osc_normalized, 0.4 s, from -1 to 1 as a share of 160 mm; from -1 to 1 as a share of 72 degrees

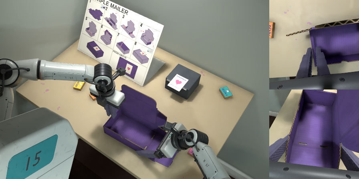R 501 -55 19, 1 71 -71, 100 -1 1, 120. L 497 118 79, 7 0 -100, -1 -100 0, 11. Base. Camera -15 -336 1087, 52 34 -78, 54 -84 -1

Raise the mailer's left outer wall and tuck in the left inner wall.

[0.000, 0.000, 0.000, 0.000, 0.000, 0.000, -0.80, 0.027, -0.017, -0.083, 0.000, 0.042, 0.000, 1.00, 0.000, 0.000, 0.000]
